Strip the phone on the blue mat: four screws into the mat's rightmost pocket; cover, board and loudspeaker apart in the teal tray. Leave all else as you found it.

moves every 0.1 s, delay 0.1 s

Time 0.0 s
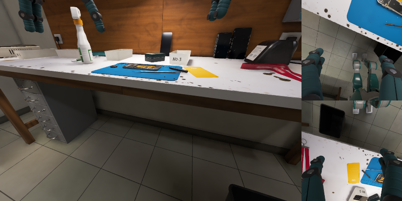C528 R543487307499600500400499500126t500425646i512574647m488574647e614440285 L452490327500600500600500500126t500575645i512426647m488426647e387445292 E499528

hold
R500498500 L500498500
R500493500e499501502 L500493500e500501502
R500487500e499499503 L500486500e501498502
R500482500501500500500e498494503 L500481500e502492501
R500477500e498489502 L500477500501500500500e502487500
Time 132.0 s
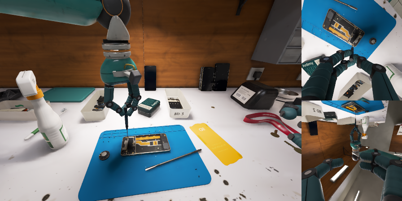C528 R553528287413500549451500413033t500474630i512525631m488524631e620518186 L480544320500600501418500442000t500509645i512493647m488502644e413476288 E499529

L501499500
L500501500
L500503500
L500503500
L500503500
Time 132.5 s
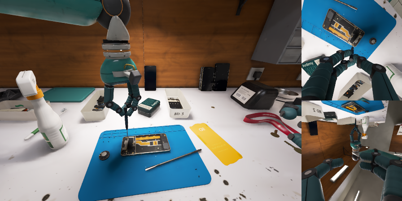C528 R553528287413500549451500413033t500474630i512525631m488524631e620518186 L480544320500600501418500442000t500509645i512493647m488502644e413476288 E499529

L500500500
hold
hold
hold
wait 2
L499497500
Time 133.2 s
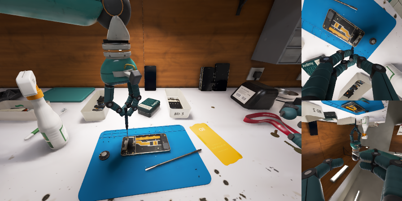C528 R553528287413500549451500413033t500474630i512525631m488524631e620518186 L480544320500600501418500442000t500509645i512493647m488502644e413476288 E499529

L499494500
L500494500
hold
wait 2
L501501500
L501504500
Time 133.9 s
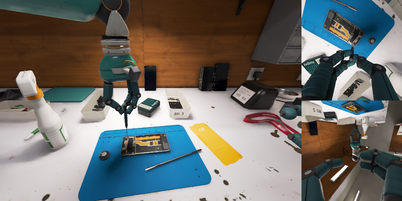C528 R553528287413500549451500413033t500474630i512525631m488524631e620518186 L480542320500600501418500442000t500509645i512493647m488502644e412475288 E499529

L500505501
hold
L500502500
L500503500
L500503500
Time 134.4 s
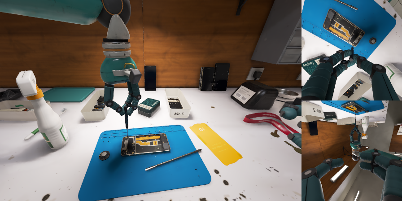C528 R553528287413500549451500413033t500474630i512525631m488524631e620518186 L480544320500600501418500442000t500509645i512493647m488502644e413476288 E499529

L500500500
hold
hold
hold
hold
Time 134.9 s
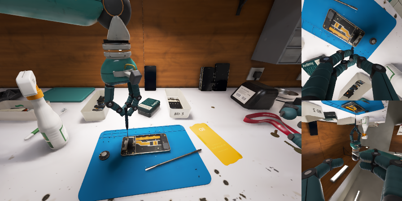C528 R553528287413500549451500413033t500474630i512525631m488524631e620518186 L480544320500600501418500442000t500509645i512493647m488502644e413476288 E499529

hold
hold
hold
L499499500
hold
hold
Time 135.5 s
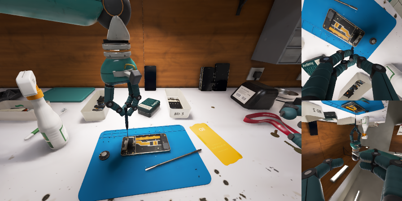C528 R553528287413500549451500413033t500474630i512525631m488524631e620518186 L480544320500600501418500442000t500509645i512493647m488502644e413476288 E499529

hold
L500501500
L500502500
L500503500
L500503500
L500500500
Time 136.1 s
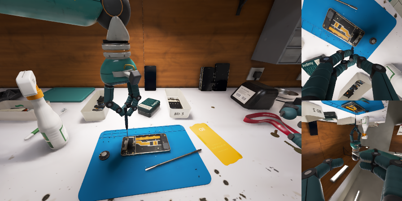C528 R553528287413500549451500413033t500474630i512525631m488524631e620518186 L480544320500600501418500442000t500509645i512493647m488502644e413476288 E499529

hold
hold
hold
hold
hold
L500500500
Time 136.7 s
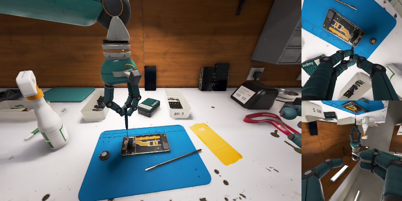C528 R553528287413500549451500413033t500474630i512525631m488524631e620518186 L480544320500600501418500442000t500509645i512493647m488502644e413476288 E499529

L500499500
hold
hold
L500501500
L500502500
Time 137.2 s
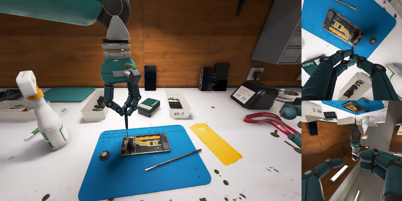C528 R553528287413500549451500413033t500474630i512525631m488524631e620518186 L480544320500600501418500442000t500509645i512493647m488502644e413476288 E499529

L500503500
L500500500
hold
hold
hold
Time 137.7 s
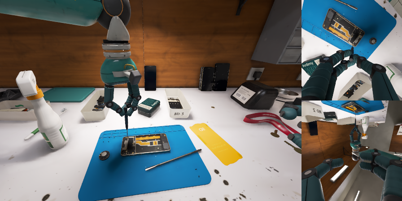C528 R553528287413500549451500413033t500474630i512525631m488524631e620518186 L480544320500600501418500442000t500509645i512493647m488502644e413476288 E499529

hold
hold
L500497500
L500494500
L500494500
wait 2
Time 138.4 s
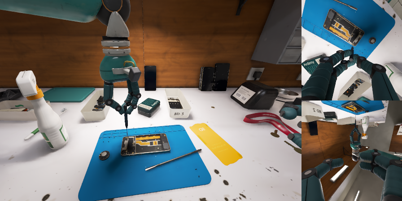C528 R553528287413500549451500413033t500474630i512525631m488524631e620518186 L480542320500600501418500442000t500509645i512493647m488502644e412475288 E499529

hold
L501501500
L500503500
L500505500
L500504500
L500503500
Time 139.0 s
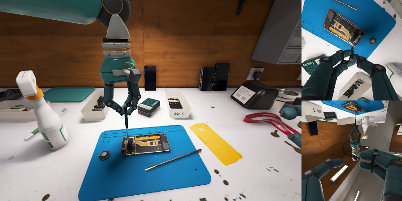C528 R553528287413500549451500413033t500474630i512525631m488524631e620518186 L480544320500600501418500442000t500509645i512493647m488502644e413476288 E499529

hold
L500502500
L500503500
L500500500
hold
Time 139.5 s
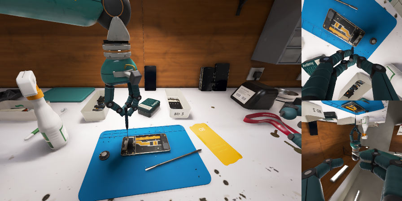C528 R553528287413500549451500413033t500474630i512525631m488524631e620518186 L480544320500600501418501442000t500509645i512493647m488502644e413476288 E499529

hold
hold
hold
hold
hold
hold
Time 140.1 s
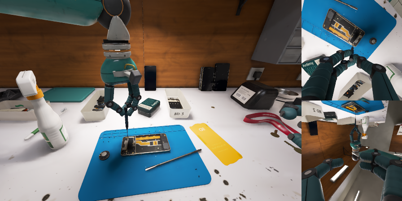C528 R553528287413500549451500413033t500474630i512525631m488524631e620518186 L480544320500600501418500442000t500509645i512493647m488502644e413476288 E499529

L499499500
hold
hold
hold
L500502500
hold
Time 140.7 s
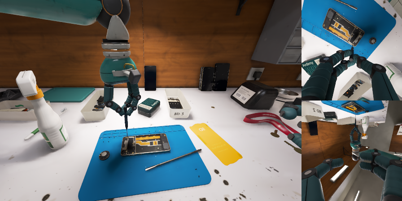C528 R553528287413500549451500413033t500474630i512525631m488524631e620518186 L480544320500600501418500442000t500509645i512493647m488502644e412476288 E499529

L500503500
L500500500
hold
hold
hold
